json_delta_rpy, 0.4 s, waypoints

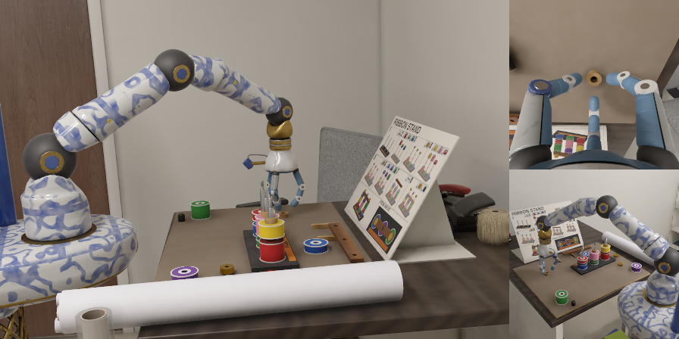R 641 101 50, 0 0 -100, 72 70 0, 42, tips 0 -29 146, 25 15 146, -25 14 146. Base. Camera 68 -1286 449, 33 92 -20, 94 -35 -5

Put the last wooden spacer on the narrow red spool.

{"arm": {"position": {"x": 0.4, "y": 0.2, "z": -13.9}, "rotation": {"roll": 0.3, "pitch": -0.4, "yaw": 0.0}, "grip": 0.29, "thumb": {"thumb_x": 0.0, "thumb_y": 2.5, "thumb_z": 0.0}, "index": {"index_x": -1.5, "index_y": -0.9, "index_z": 0.0}, "middle": {"middle_x": 1.9, "middle_y": -1.0, "middle_z": 0.0}}, "base": {"forward": 0.1, "left": 0.1, "turn_left": 0.0}}
